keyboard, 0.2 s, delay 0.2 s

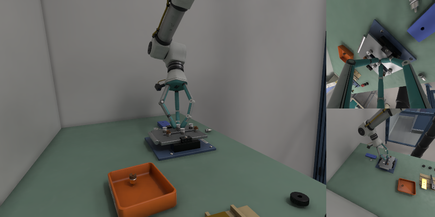R 39 178 622, -4 84 -55, 89 27 36, 10, tips 0 -13 198, 7 3 199, -11 7 199. Base. Camera 1111, -1 19 98, 100 6 0

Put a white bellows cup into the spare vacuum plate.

> z3 thumb 0 -4 0 index 3 2 0 middle -4 3 0
